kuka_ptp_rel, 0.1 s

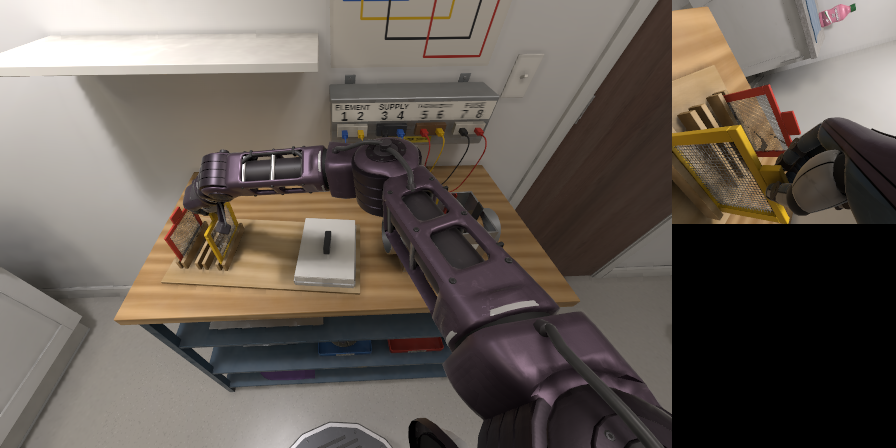R joints 89 11 -99 75 59 -44 4, 629 83 148, 46 -20 -86, 40 91 0, 2, tips 13 34 104, 18 49 105, 4 49 104, -8 34 56, -17 33 50. Torso joints 697. Base. Camera 127 -28 568, 64 -23 -73, -34 -94 0

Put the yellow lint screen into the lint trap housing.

PTP_REL {A1 1.32, A2 1.04, A3 0.87, A4 0.95, A5 2.05, A6 -0.76, A7 -1.74}
GRIP(0.0)
